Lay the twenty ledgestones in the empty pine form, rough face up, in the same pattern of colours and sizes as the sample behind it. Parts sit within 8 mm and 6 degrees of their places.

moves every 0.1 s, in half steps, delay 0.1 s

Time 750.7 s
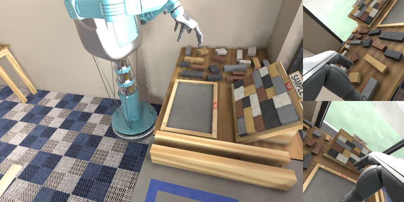C542 R542597473500600500584500445096t515488623i521606624m504606625e461542444 L550629594500600500416500554096t515512623i521394624m504394625e473610638

hold
R488500491500502500500 L499494487502502499500
R468500476500504500500 L500482463503504496500
R447500459500506500500 L500468436503508494500
R427500444500510500500 L499460413505512493500
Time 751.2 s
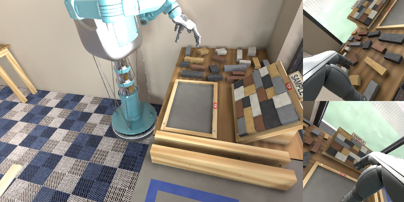C542 R539597471500600500583500444096t515488623i521606624m504606625e458542442 L550627591501600501417500556096t515512623i521394624m504394625e475610638

R416500437500510500500e426494441 L499458400507514492500
R413500434500510500500e418492443 L499460395506514490500
R414502436501512502500e417496450 L500466394506514490500
R414504436501512502500e413502455 L499474393507516492500
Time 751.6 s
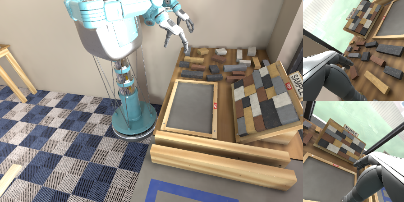C542 R523597458501600500579499439096t515488623i521606624m504606625e443542430 L550619571507600505422503563096t515512623i521394624m504394625e490611631

R414502436501510502500e407500461 L500486390509516491500
R413502434499510503500 L498496386509516491500
R414500436498512501500 L498504391507516492500
R414504436500512500500 L497510396507514492500
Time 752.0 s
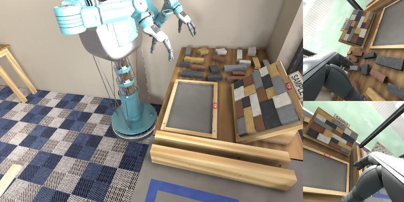C542 R502597443500600500573500432096t515488623i521606624m504606625e424542421 L551616545516598510431503572096t515512623i521394624m504394625e505612614

R414502436501512502500 L498512411505512493500
R414502436501510502500 L499510432504510495500
R414502436500510500500 L498506460503506496500
R414504436500512500500 L500502484
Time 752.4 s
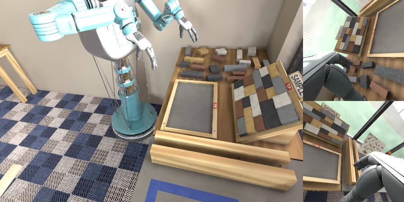C542 R484598429500600500567500426096t515488623i521606624m504606625e402544418 L550618529521597513437503578096t515512623i521394624m504394625e510612600

R414504436499512503500
R414504436499510503500
R414504436500510500500
R414504436500512500500
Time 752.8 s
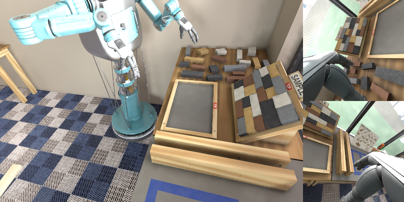C542 R468598417500600500562500422096t515488623i521606624m504606625e380547422 L551618528522597513437503578096t515512623i521394624m504394625e510612598

R416504437500512500500
R420506439500510500500e432512543
R432506449500508500500e447512537
R448504460498508501500e463510528
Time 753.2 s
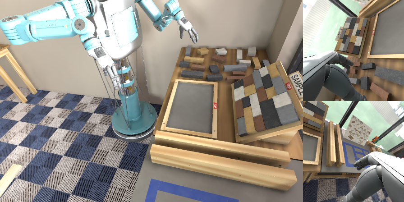C542 R448600403500600501555500417096t515488623i521606624m504606625e363549430 L551618528522597513437504578096t515512623i521394624m504394625e510612598

R468500476e482504517
Re493502508
hold
hold
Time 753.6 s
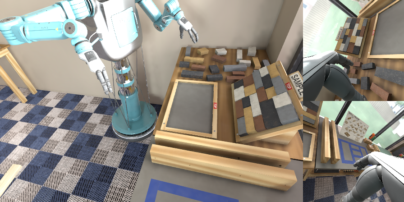C542 R443600399500600500553500415096t515488623i521606624m504606625e357550434 L551618528522597513437504578096t515512623i521394624m504394625e510612598

hold
B500501499
B501504493
B503510483
B505516471
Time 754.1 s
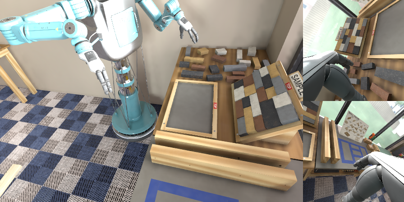C542 R442600399500600500552500415096t515488623i521606624m504606625e357550435 L551618527522597513438504578096t515512623i521394624m504394625e511612598

B506523460
B508529450
B510534441
B512537434
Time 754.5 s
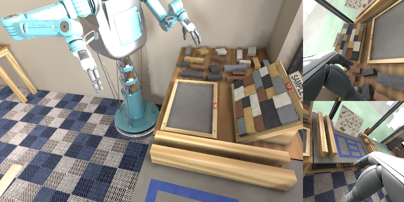C542 R432600405500600500542500409096t515488623i521606624m504606625e352550450 L555618519523597510447504585096t515512623i521394624m504394625e524612594

R502500499 B513540428
B513542425
B513543423
B514543423
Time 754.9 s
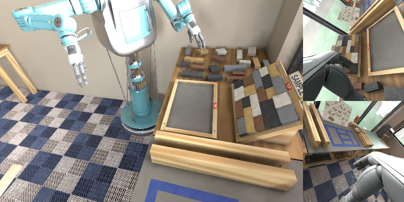C542 R415600418500600500522500402096t515488623i521606624m504606625e347550480 L560618504525597505467503594096t515512623i521394624m504394625e545612584

B514542425
B513540429
B511537434
B510533441
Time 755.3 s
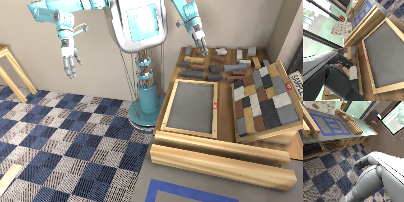C542 R402600436500600500499500400096t515488623i521606624m504606625e348550512 L562618487525597499489503599096t515512623i521394624m504394625e566612568

B509529449
B507523459
B505517470
B503510481
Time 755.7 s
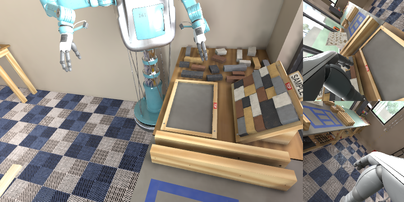C542 R394600450500600500483500401096t515488623i521606624m504606625e354550533 L561618475525597495505503600096t515512623i521394624m504394625e577612554

hold
hold
hold
hold
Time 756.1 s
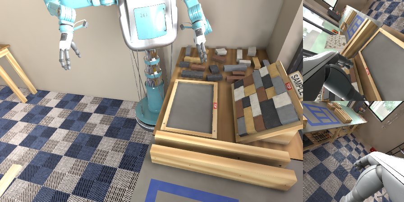C542 R393600453500600500480500402096t515488623i521606624m504606625e355550538 L560618472525597494508503600096t515512623i521394624m504394625e579612551

hold
hold
hold
L523500508499502498500
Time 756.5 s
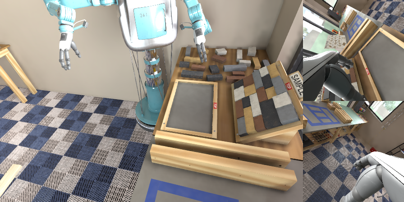C542 R393600453500600500480500402096t515488623i521606624m504606625e355550537 L560618472525597494508504600096t515512623i521394624m504394625e579612551

L549500518501504497500
L577500530502504495500
L592502538502506495500
L600502540502506495500
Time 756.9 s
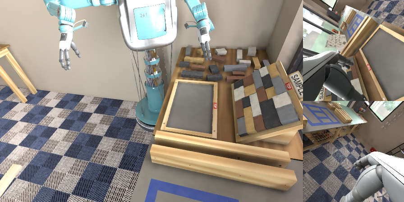C542 R393600453500600500480500402096t515488623i521606624m504606625e355550538 L569618476527596494511503599096t515512623i521394624m504394625e585611557

L600502540501508493500
L600502540501508493500
L600504540501506493500
L599504538502506495500
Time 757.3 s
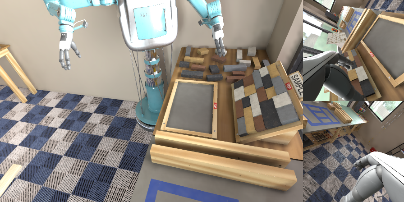C542 R393600453500600500480500402096t515488623i521606624m504606625e355550538 L590618484531595493516502599096t515512623i521394624m504394625e597605572

L591504536502506495500e524472555
L573502528502504495500
L552504519502502495500
L528502509
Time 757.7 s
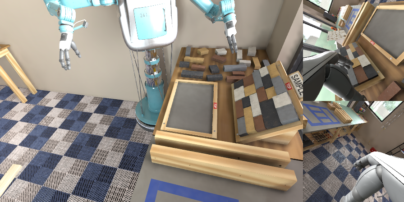C542 R393600453500600500480500402096t515488623i521606624m504606625e355550538 L609619491534594492520501598096t515512623i521394624m504394625e603599584

L509500504
L501500502500500500500
hold
hold
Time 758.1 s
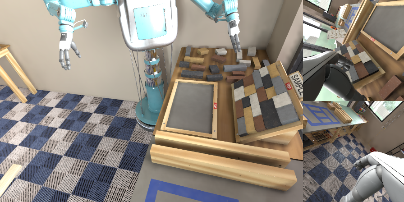C542 R393600453500600500480500402096t515488623i521606624m504606625e355550538 L613619493535593492521500598096t515512623i521394624m504394625e604598586

R500504500 L500504500
R500514500e500500500 L500514500e508502502
R500526500e501508497 L500528500e514510504
R502540499e501520497 L499540498e514522504
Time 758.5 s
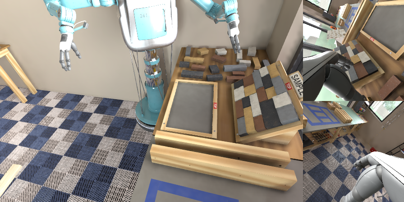C542 R393601453500600500480500402096t515488623i521606624m504606625e355550537 L613620493535593493521500598096t515512623i521394624m504394625e604598587

R501548497e501526497 L499550498e512528505
R499556498e503528496 L500556500e509534504
R500554500e503530496 L500552500e508536502
R500550500500500500500e502530499 L500550500e507536501
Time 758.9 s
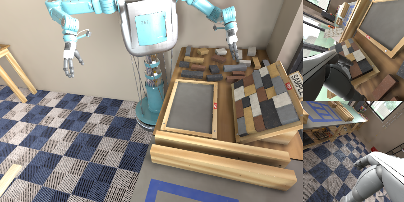C542 R393613453500600500480500402096t515488623i521606624m504606625e356555537 L613632493535593493521500598096t515512623i521394624m504394625e607604588

R500546500e502532499 L500546500500500500500e507536501
R500546500e503530498 L500546500e507536501
R500546500e503530498 L500546500e507536501
R500546500e503528498 L500546500e504538500
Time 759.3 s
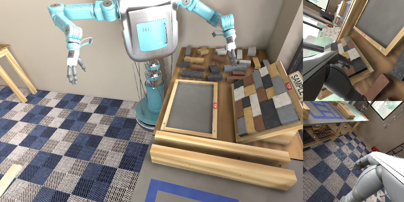C542 R393623453500600500480500402096t515488623i521606624m504606625e356562536 L613642492535593493521500598096t515512623i521394624m504394625e608612588

R500544500e503526498 L500544500e504536500
R498542501e504522500 L500542500e505534502
R500540500e506520499 L500540500e505534502
R500536500e506516499 L500536500e506534499
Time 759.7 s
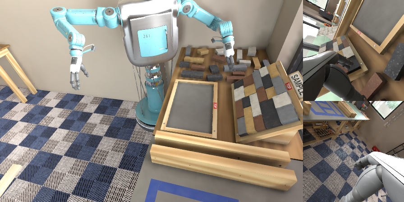C542 R393632453500600500480500402096t515488623i521606624m504606625e357567536 L612652492535593493521500598096t515512623i521394624m504394625e609619589

R501528502e508512502 L500528500e507530501
Re506498503 Le507514501
hold
hold
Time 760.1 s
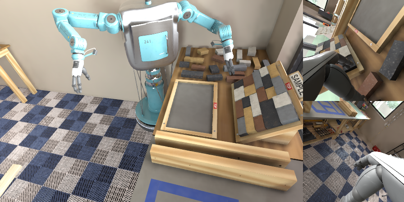C542 R393636453500600500480500402096t515488623i521606624m504606625e359569536 L612656492535593493521500598096t515512623i521394624m504394625e611625589

hold
hold
hold
L527502503
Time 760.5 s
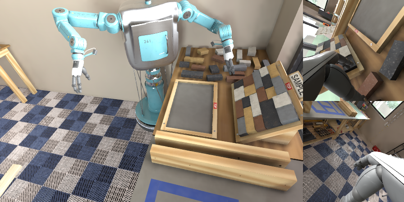C542 R393636453500600500480500402096t515488623i521606624m504606625e359569536 L613656492535593493521500598096t515512623i521394624m504394625e611625589

L556502505
L586502509
L604502513
L613504521
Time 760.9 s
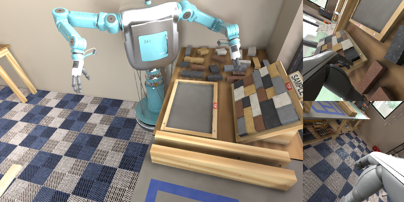C542 R393636453500600500480500402096t515488623i521606624m504606625e359569536 L626656494535594493521500598096t515512623i521394624m504394625e611623590

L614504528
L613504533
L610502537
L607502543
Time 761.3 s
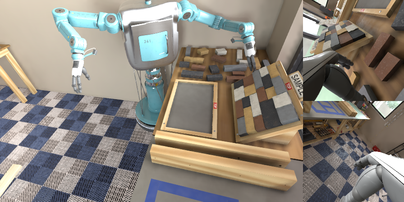C542 R393636453500600500480500402096t515488623i521606624m504606625e359569536 L647657499534594493521500598096t515512623i521394624m504394625e613619592

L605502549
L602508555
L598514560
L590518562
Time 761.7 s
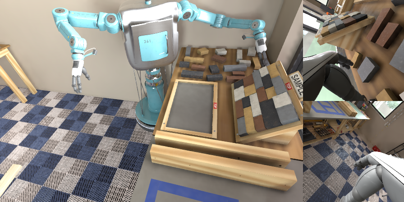C542 R393636453500600500480500402096t515488623i521606624m504606625e359569536 L669658509534594492521500598096t515512623i521394624m504394625e615617590

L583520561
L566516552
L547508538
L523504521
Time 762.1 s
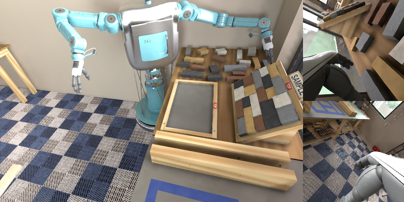C542 R393636453500600500480500402096t515488623i521606624m504606625e359569536 L687661522534594492521501598096t515512623i521394624m504394625e617614585

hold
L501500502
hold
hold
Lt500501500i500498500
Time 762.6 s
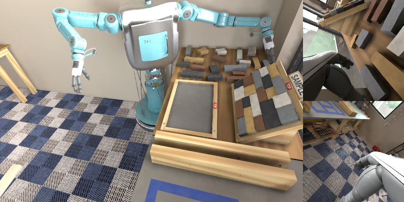C542 R393636453500600500480500402096t515488623i521606624m504606625e359569536 L689662524535593492521500598096t515512623i521394624m504394625e618613583

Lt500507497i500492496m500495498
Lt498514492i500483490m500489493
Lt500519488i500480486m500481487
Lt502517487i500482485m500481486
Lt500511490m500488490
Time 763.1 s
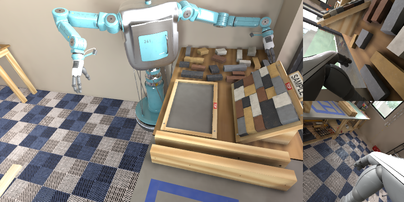C542 R393636453500600500480500402096t515488623i521606624m504606625e359569536 L689661524535593493521500598096t514522618i521385620m504386621e618613584

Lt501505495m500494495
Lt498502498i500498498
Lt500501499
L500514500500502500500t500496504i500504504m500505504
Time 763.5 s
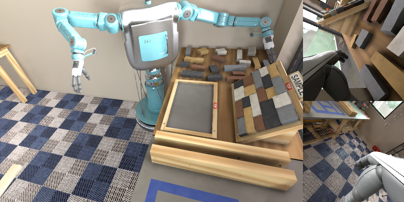C542 R393636453500600500480500402096t515488623i521606624m504606625e359569536 L689662524535593493521500598096t515536607i521371607m504370609e618613584

L500538500500506500500
L499548498500508500500t500496504i500504504m500505504
R500500500 L499542498t500496503i500505504m500505504
L500530500i500505504m500504504
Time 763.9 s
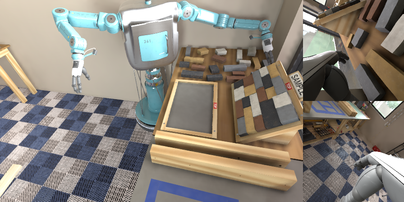C542 R393636453500600500480500402096t515488623i521606624m504606625e359569536 L689668524535593492524500597096t515533610i521374611m504375612e618615581

L500522500t500497502i500505504m500505504
L500516500t500497502i500505504m500505504
L500510500t500497502i500505504m500505504
L500506500t500497502i500506504m500505504
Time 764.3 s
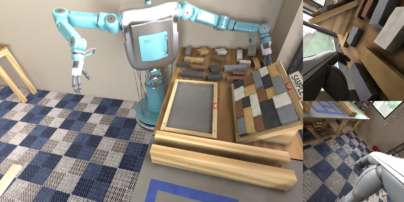C542 R393636453500600500480500402096t515488623i521606624m504606625e359569536 L688673524534593491525500597096t515528613i521381616m504381617e617617579

Lt500497502i500507504m500506504
Lt500497502i500507504m500506503
Lt500496502i500506503m500506503
Lt500496502i500505503m500506503
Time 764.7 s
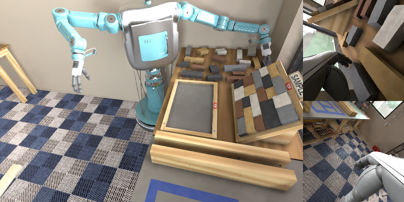C542 R393636453500600500480500402096t515488623i521606624m504606625e359569536 L688674524535593491525500597096t515524616i521388621m504388622e617617578

Lt500496502i500505502m500505502
Lt500496502i500505502m500505501
Lt500497502i500504501m500505500
Lt500496502i500498499m500505500
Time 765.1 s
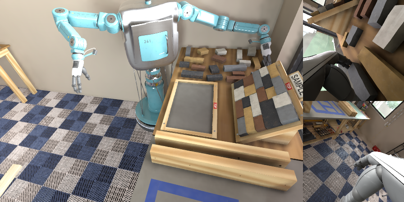C542 R393636453500600500480500402096t515488623i521606624m504606625e359569536 L688674524535593491525500597096t515519619i521395624m504394625e617617578

Lt500496503m500505500
Lt500496502i500497499m500501500
Lt500496502i500498499
Lt500495502
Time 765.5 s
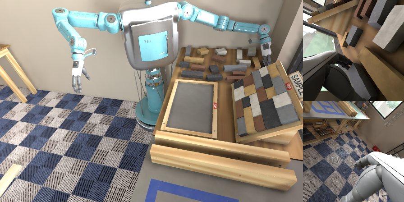C542 R393636453500600500480500402096t515488623i521606624m504606625e359569536 L688674524535593491525500597096t515514622i521393623m504399625e617617578

hold
Lt500501500i500499500
Lt500492502i500505502m500504501
Lt500480504i500512504m500508501
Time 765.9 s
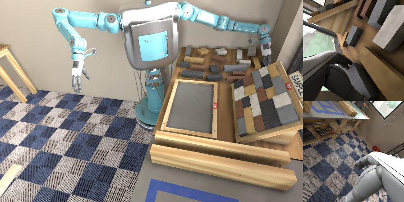C542 R393636453500600500480500402096t515488623i521606624m504606625e359569536 L688674524535593491525500597096t515511623i521391622m504398625e617617578

Lt501469504i500518504m500512500
Lm500513500
Lt501470503i499518504m500518499
Lt501470503
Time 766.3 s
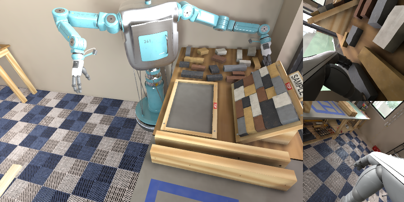C542 R393636453500600500480500402096t515488623i521606624m504606625e359569536 L688673524535593492525499597094t515507625i521398625m504398625e617617578

hold
Lt501469503
hold
L503500501
L503482501
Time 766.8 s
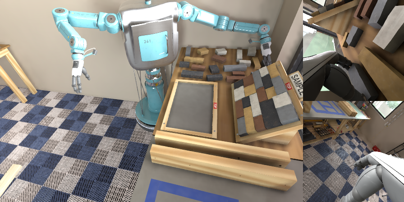C542 R393636453500600500480500402096t515488623i521606624m504606625e359569536 L688673524534593491525500597094t515508624i520398625m504399625e617617578

L500456500
L497426490498494501500
L493410479495486503500
L487426468492476507500
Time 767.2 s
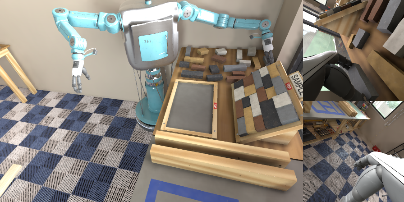C542 R393636453500600500480500402096t515488623i521606624m504606625e359569536 L688663523534594492522501598094t516508624i521398625m504400625e618615581

L481454462492470511500e498488522
L478474462492466511500
L476480461492464511500
L473480465492464511500t499469503i500516503m501516500
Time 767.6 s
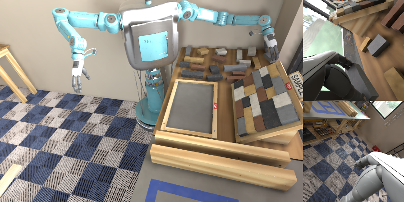C542 R393636453500600500480500402096t515488623i521606624m504606625e359569536 L684654515529595494500506600094t516508624i521398625m504400625e618612586

L470478467492466511500
L467476470492466511500
L464472472494464510500
L460470474494464510500
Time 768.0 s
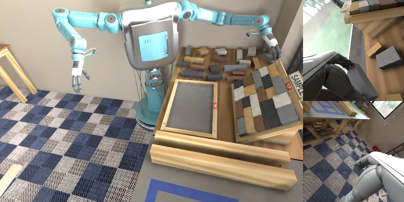C542 R393636453500600500480500402096t515488623i521606624m504606625e359569536 L678650509524597496477510597094t515508624i521399626m504400625e617612588

L458468478494464510500
L455468482497464511500
L454466484497464511500
L453464485496464509500
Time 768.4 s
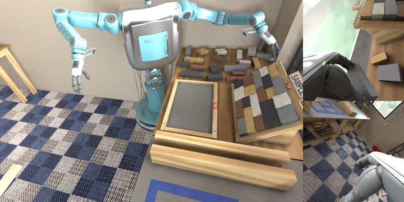C542 R393636453500600500480500402096t515488623i521606624m504606625e359569536 L668643504517599499449509586094t515508624i521399626m504400625e617612589

L449464487498462508500
L447464491499462510500
L443464493500464509500
L441466497500464509500
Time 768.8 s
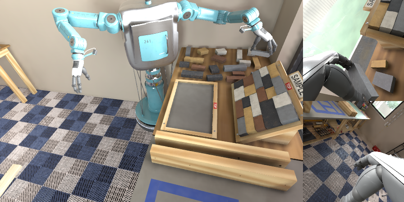C542 R393636453500600500480500402096t515488623i521606624m504606625e359569536 L659637502512599501430507571094t515508624i521399626m504400625e618610587

L437464499500464509500
L436466501500464509500e518446479
L433468503502464508500
L429472508502462508500
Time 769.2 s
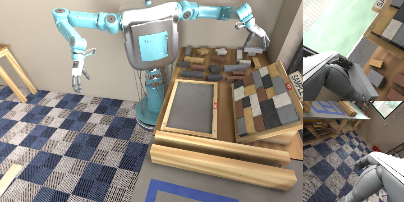C542 R393636453500600500480500402096t515488623i521606624m504606625e359569536 L646630502505600503414503551094t515508624i521399626m504400625e622602583

L428470511502462508500
L426474512504464507500
L424476515504464507500
L420480517505462509500
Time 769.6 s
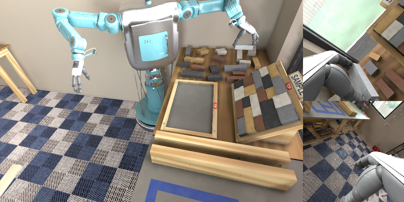C542 R393636453500600500480500402096t515488623i521606624m504606625e359569536 L630624504500600506403498526094t515508624i521399626m504400625e624585578

L418482521507462508500
L416486522507464508500e478396457
L419490523506468506500e468398456
L431492520506472506500e467414461
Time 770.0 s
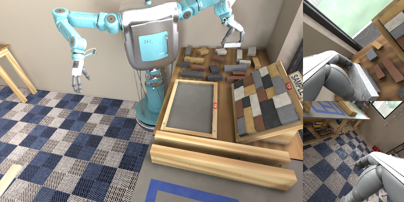C542 R393636453500600500480500402096t515488623i521606624m504606625e359569536 L611621509493599510400493496094t515508624i521399626m504400625e622564570

L447496516503478505500e469436469
L470498508502488503500e480462484
L488498502
hold
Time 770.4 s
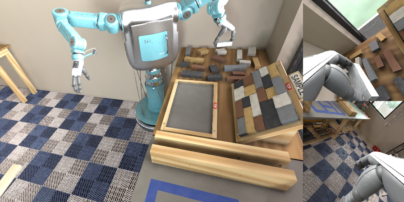C542 R393637453500600500480500402096t515488623i521606624m504606625e359569536 L602620512490599511402492484094t515508624i521399626m504400625e616550563

L499498498499500503500
hold
B500499500
L500500500 B502497501
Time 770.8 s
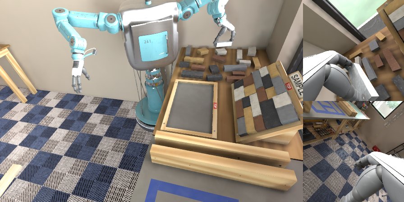C542 R393636453500600500480500402096t515488623i521606624m504606625e359569536 L602620512489599511402491483094t515508624i521399626m504400625e616550563

B506493502
B510488503
B513484503
B516480504
